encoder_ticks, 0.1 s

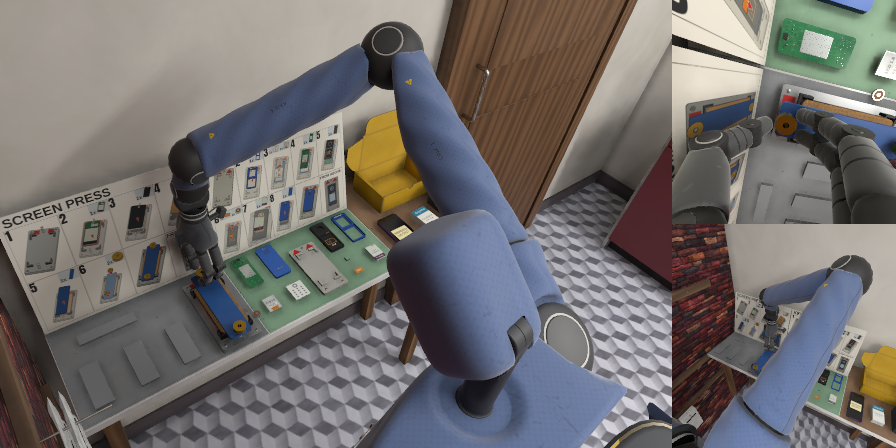R joints 119 15 -128 100 -56 22 -13, 772 -28 64, 0 0 -100, -99 -10 0, 30, tips 0 -27 176, 15 25 178, -15 26 179. Torso joints 596. Base. Camera -37 348 1057, 51 -52 -69, -64 -76 9
3398,2221,592,3190,1406,2297,1896,30,0,-27,176,15,25,178,-15,26,179,596,0,0,2048

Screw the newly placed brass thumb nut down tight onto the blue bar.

3424,2201,551,3195,1453,2314,1619,30,0,-26,176,15,24,178,-15,26,179,596,0,0,2048
